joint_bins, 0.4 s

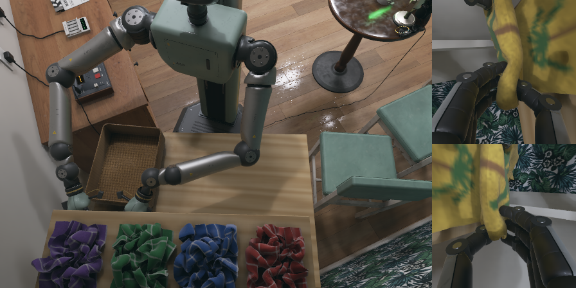R joints 77 44 -92 74 -16 5 80, 807 -182 869, 69 54 -47, 37 30 88, 5, tips 0 -16 146, 23 2 147, 0 7 148, -23 0 145. L joints 53 13 -64 81 -5 -57 64, 768 -50 862, 86 -18 -48, -47 11 -88, 7, tips 0 15 146, 23 -3 147, 0 -10 147, -23 -7 146. Torso joints 633. Base. Camera 756 330 2008, -35 -15 -93, -33 94 -3

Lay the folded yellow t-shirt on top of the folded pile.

129 129 128 131 125 126 129 0 128 128 128 128 128 128 128 128 128 128 128 128 126 126 132 129 123 124 129 0 128 128 128 128 128 128 128 128 128 128 128 128 128 128 128 128
